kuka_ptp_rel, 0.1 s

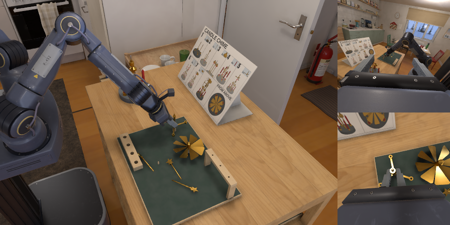R joints -37 68 -66 100 -77 -27 -77, 603 -284 58, 57 -7 -82, -13 -99 0, 14. L joints -41 -33 -68 100 37 93 92, 286 294 459, 35 -93 -9, -92 -36 13, 110. Torso joints 576. Base. Camera 260 -1010 827, 30 68 -66, 91 -42 -1

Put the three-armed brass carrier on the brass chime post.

R: PTP_REL {A1 -0.05, A2 0.03, A3 -0.01, A4 0.03, A5 0.28, A6 0.04, A7 -0.40}
R: GRIP(10.9)
